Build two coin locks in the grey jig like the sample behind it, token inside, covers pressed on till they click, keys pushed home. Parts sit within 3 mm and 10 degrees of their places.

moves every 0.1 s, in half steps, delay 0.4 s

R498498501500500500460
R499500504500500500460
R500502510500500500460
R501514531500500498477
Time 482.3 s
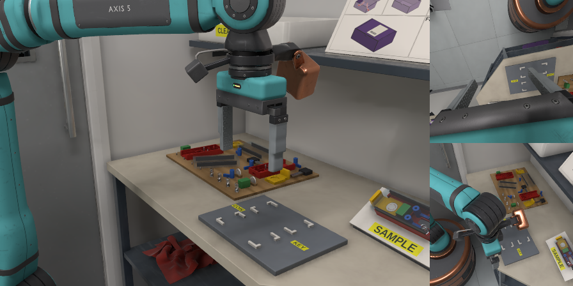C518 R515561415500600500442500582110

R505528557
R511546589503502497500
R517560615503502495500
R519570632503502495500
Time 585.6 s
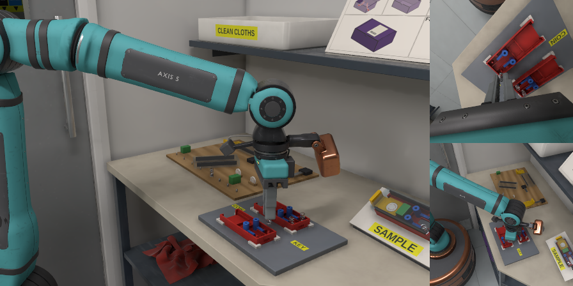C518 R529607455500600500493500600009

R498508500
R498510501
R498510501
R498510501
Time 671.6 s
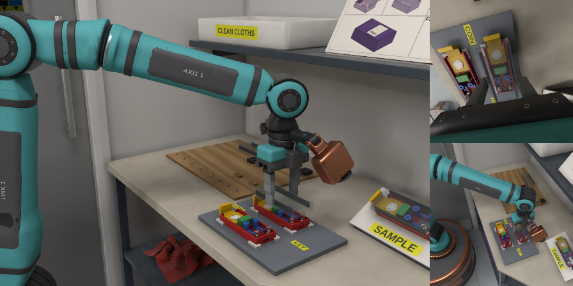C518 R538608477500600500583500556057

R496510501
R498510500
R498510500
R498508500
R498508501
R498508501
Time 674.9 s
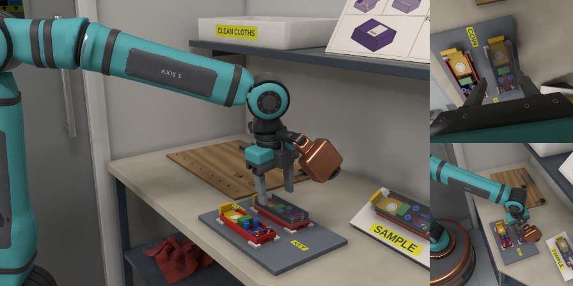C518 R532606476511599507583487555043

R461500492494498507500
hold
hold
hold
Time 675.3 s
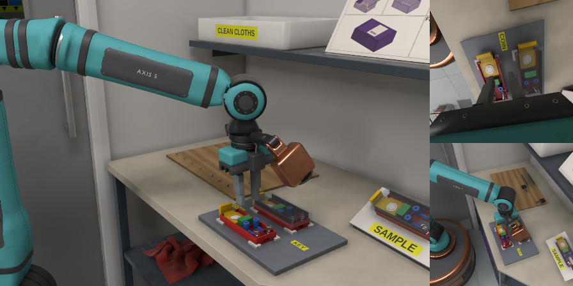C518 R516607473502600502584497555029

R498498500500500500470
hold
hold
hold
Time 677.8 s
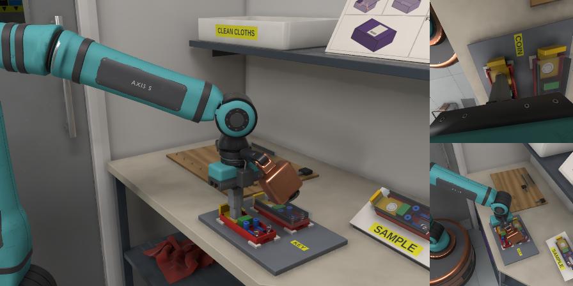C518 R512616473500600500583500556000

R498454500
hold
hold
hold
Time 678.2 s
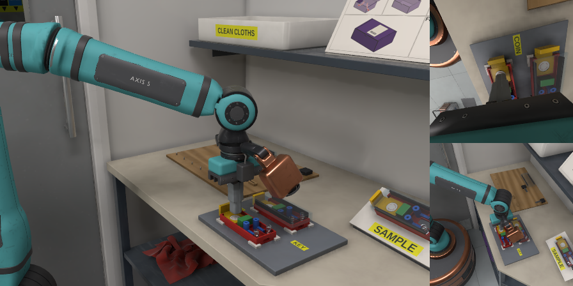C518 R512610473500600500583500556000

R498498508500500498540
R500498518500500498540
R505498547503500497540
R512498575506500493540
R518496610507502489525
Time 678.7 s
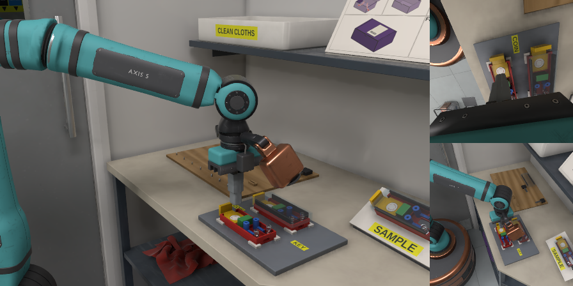C518 R512607473500600500583500556000

R521496633509502488500
R523496648510502486500
R524496652512500486500
R524496654512502486500
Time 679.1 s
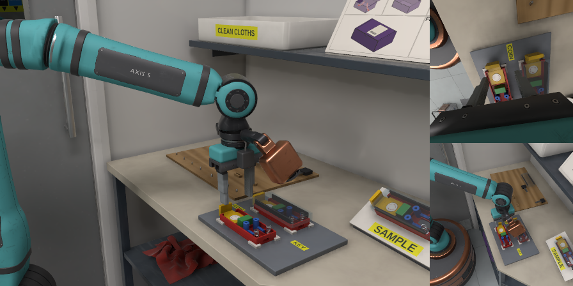C518 R514607482503600502583497556071

R524498654512502486500
R524496652512502484500
R524496652512500484500
R524496652512500484500
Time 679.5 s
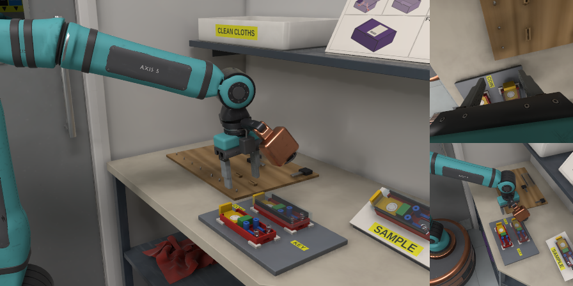C518 R519607508511599507583487554071

R526496655512500486500
R526498655512502486500
R526498653512502486500
R524498652512502484500
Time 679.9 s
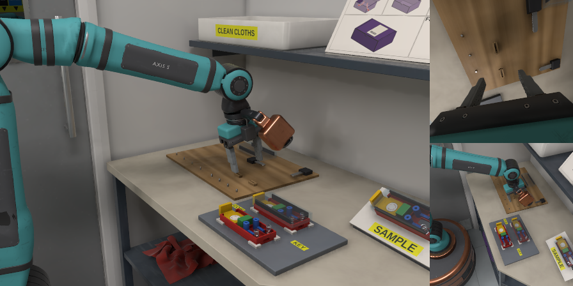C518 R524607536520597513582476553071

R525498648512500486500
R523500633512500486500
R518504610511500490500
R511504573508500492500
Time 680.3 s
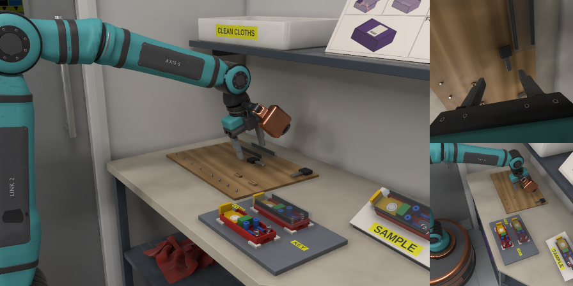C518 R529607564528594518580467550071

R506502541
R502500517
hold
hold
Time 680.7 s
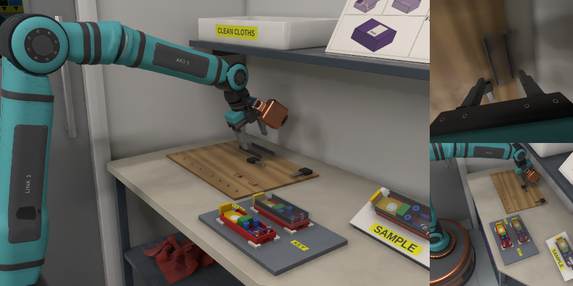C518 R533607587535591523577458548071

hold
hold
hold
R501498496
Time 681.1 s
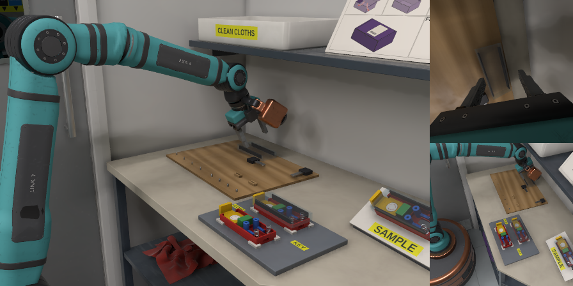C518 R533608590536590525577456547071

hold
hold
R499498498
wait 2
R498500500
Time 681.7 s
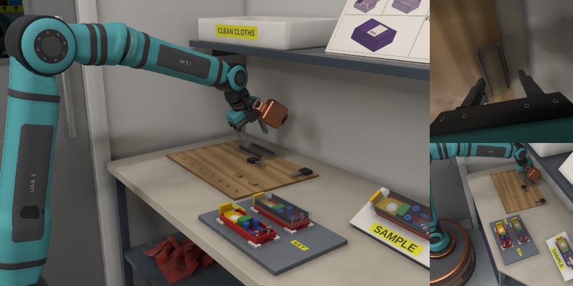C518 R534608590536590525577456547071

R500502500
R500510500497500505500
R500516500493500513500
R500528500481500526500
R500534500472500540500
R500536500468500548500
R499532498470500546500
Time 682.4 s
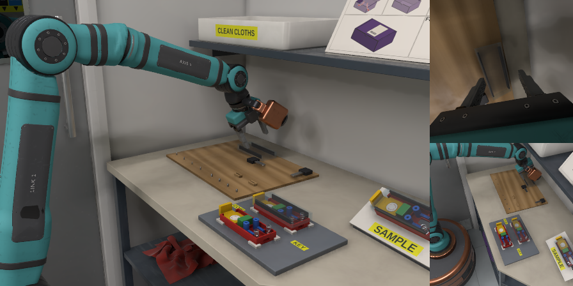C518 R534609590535591524577458548071

R499520498477500534500
R499508498487500519500
hold
R499498498500500502475
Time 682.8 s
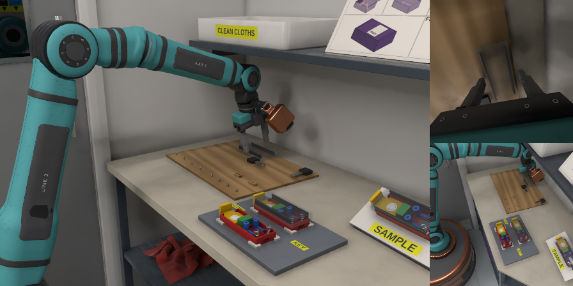C518 R534616590512599508584486552071

hold
hold
hold
hold
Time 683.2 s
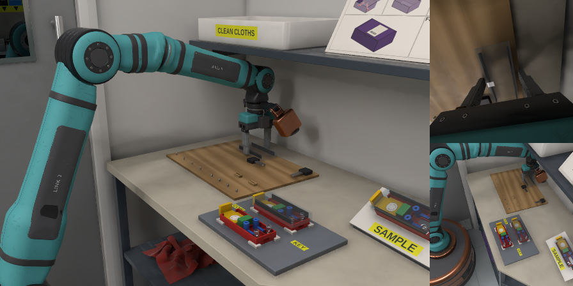C518 R534618590500600500585500553071

hold
R498496500500500498500
R498494500503500495500
R497486497511500482500
R497478497520500470500
R495468495529500458500
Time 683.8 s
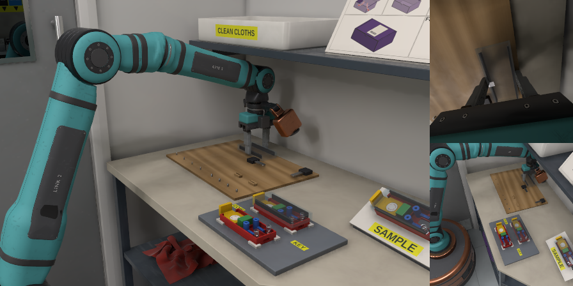C518 R534618590500600500585500553057

R495464495532500452500
R495466488526500461500
R493470478517500473500
R494476449507500489500
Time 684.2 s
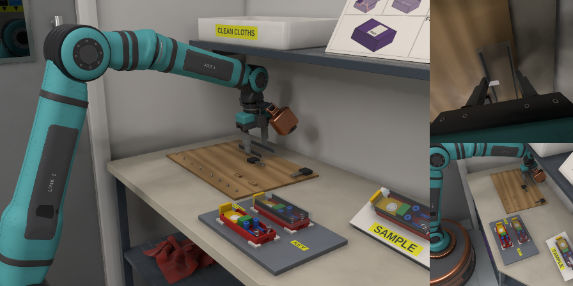C518 R534615590516598510584481552057

R489478419500500500500
R487478386496500507500
R483476368493500511500
R482476357491500512500
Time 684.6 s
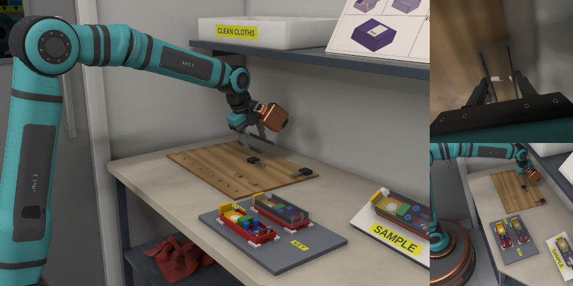C518 R533610586534592522578460548057

R482478356489500512500
R483482354489500512500
R483486354491498512500
R483492354491498512500
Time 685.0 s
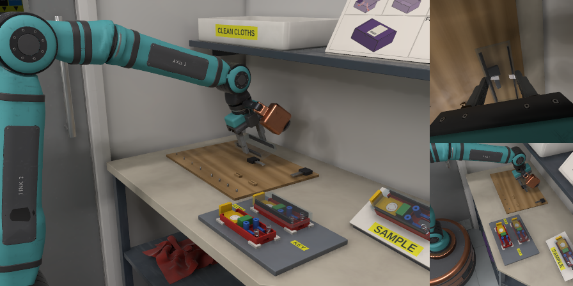C518 R530606564528594520580466549057

R482494356491498512500
R482498356489500512500
R482500356489500512500
R481502353489500512500
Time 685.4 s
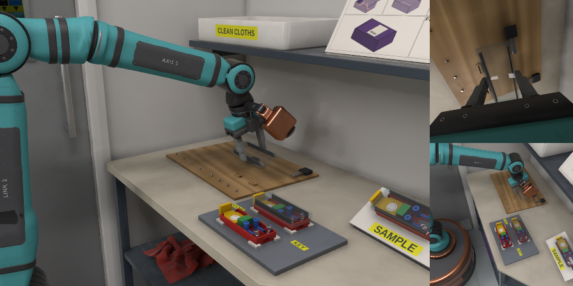C518 R527604538521597515582474552057

R481502353491500512500
R483502354491500512500
R482502356491498512500
R482502356489498512500
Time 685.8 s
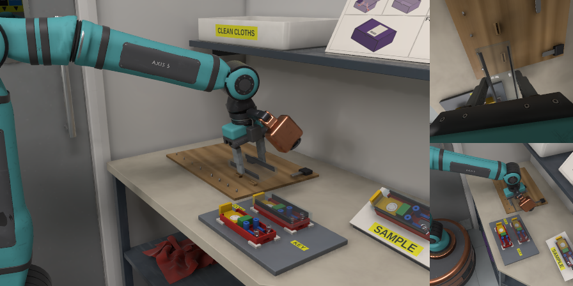C518 R524604512514599510583483553057

R481502359489498512500
R484504372491500512500
R487506394491500510500
R491506428
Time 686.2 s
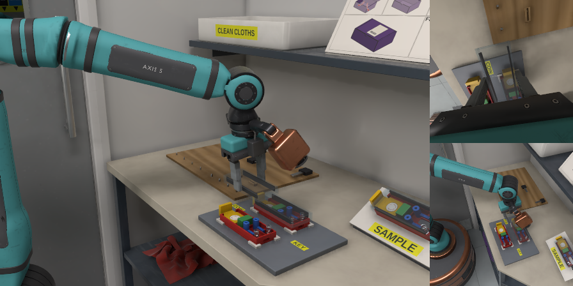C518 R521605486507600505583491555057

R494504459495500503500
R496500483
hold
hold
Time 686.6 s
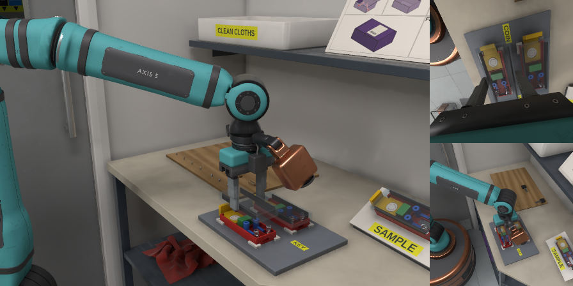C518 R518607466501600501584499555057

hold
hold
hold
R498498501
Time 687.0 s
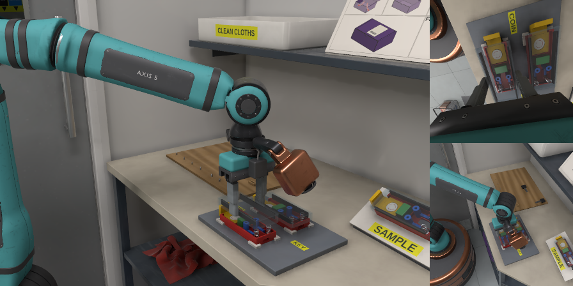C518 R518607463500600500584500555057

R497498503
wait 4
R498500501500498500500
R496506501
R496510501
R496510499
R498510500
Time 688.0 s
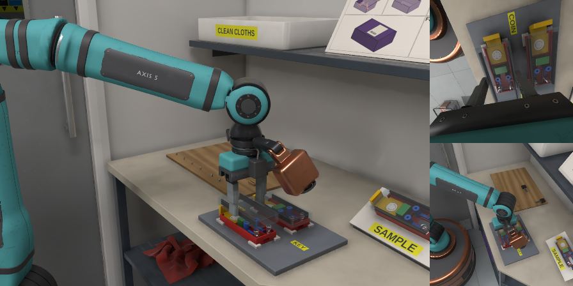C518 R518607464500600500584500555057

R498512501
R498512501
R498512501
R498510500
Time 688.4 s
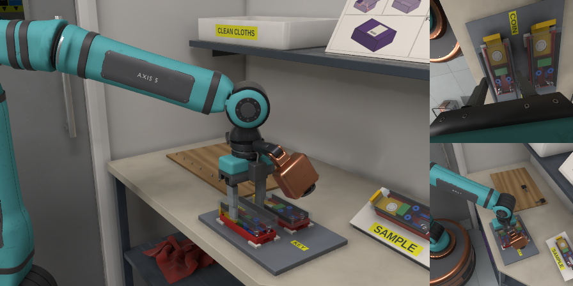C518 R518609464500600500583500555057

R498510500
R498510500
R498510501
R498510501
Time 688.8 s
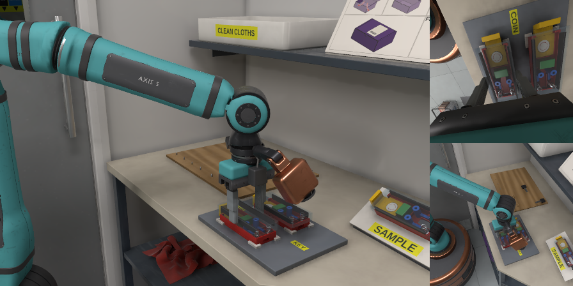C518 R518612464500600500583500556057

R498512500
R498518500
R498522500
hold
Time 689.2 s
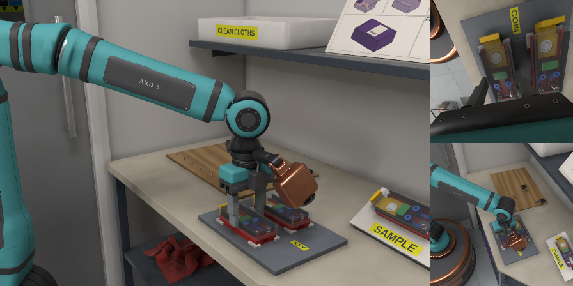C518 R518614464500600500583500556057

hold
R498510501
R498500501500500500510
R498498501500500500509
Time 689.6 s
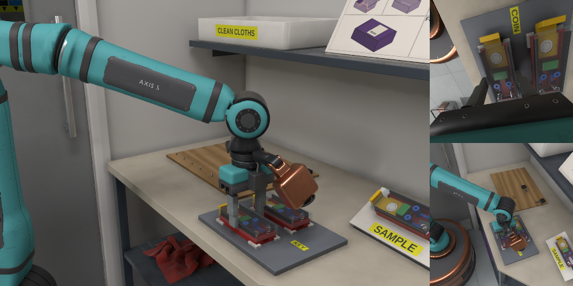C518 R518614464500600500583500556057

hold
R496494499
R496494499
R498488500
R498480500
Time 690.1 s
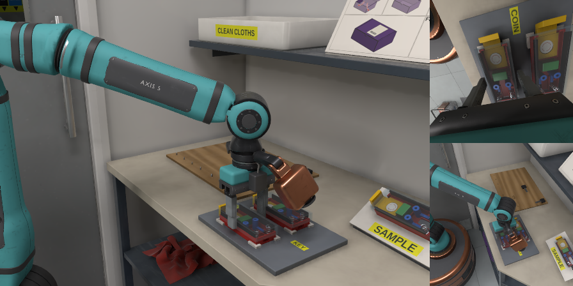C518 R518614464500600500583500556066

R498470500
R500464502
R503470511500494498500
R512482528501486496500
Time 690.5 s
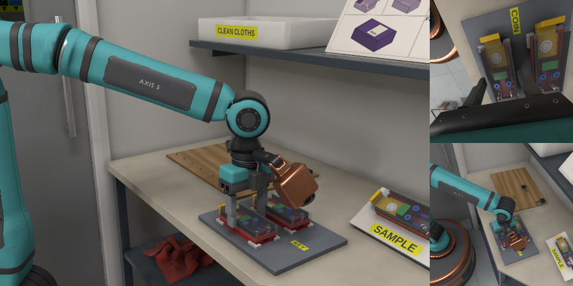C518 R518613464500600500583500556066

R529492557503470495500
R547494584504456491475
R563494610505442487500
R572492627506432485500
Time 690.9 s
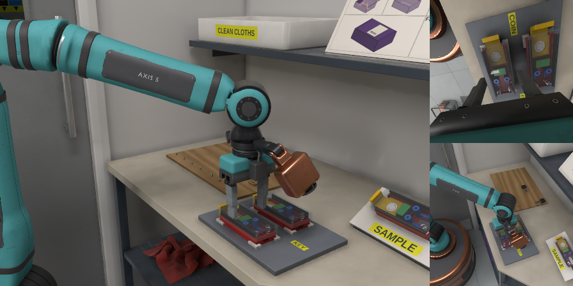C518 R519608466501600500581499558066

R576490636504428483500
R577494638503426480500
R578494637503426480500
R578496637501428478500
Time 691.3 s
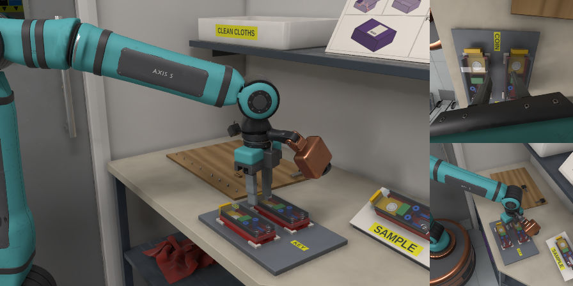C518 R529607483506600504558493582041

R578500637499428477500
R577506638497428477500
R577514638496428476500
R576522634496432476500
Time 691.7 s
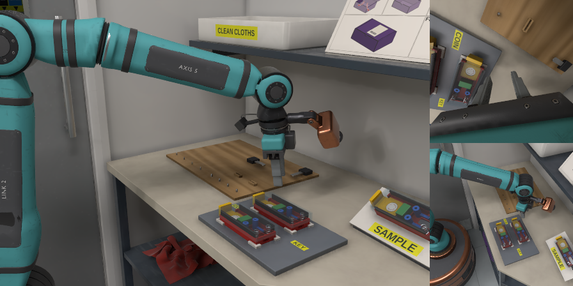C518 R544606508515598509514489598041

R567528620496440476500
R556530598497450481500
R537524567498466485500
R521516538498480491500
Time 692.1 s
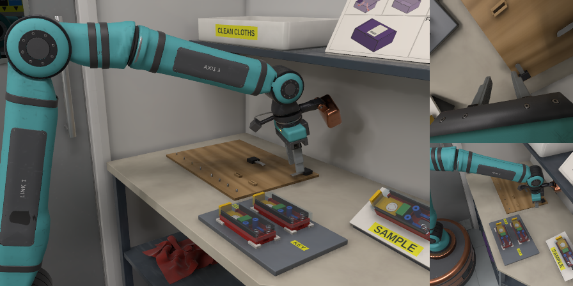C518 R558609532523596515468493595041

hold
R501500504500496498500
hold
hold
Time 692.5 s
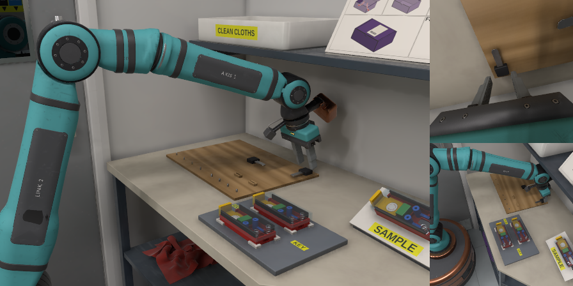C518 R567614546528594518446500584041

hold
R498500501
R499502504500498500500
R499508504
R498512501
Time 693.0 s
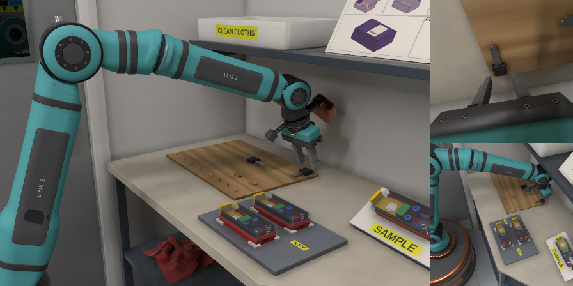C518 R567614547528594519444500583041

R498514500
R498512500
R498508500
hold
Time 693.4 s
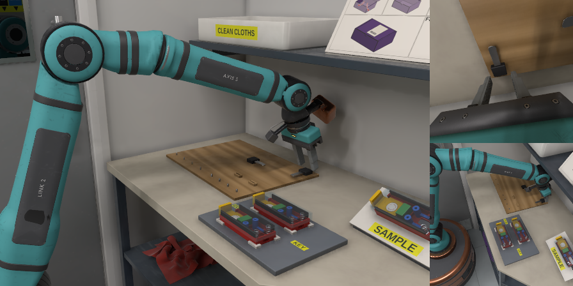C518 R567616548528594519444500583041

hold
R498498500500500500481
hold
hold
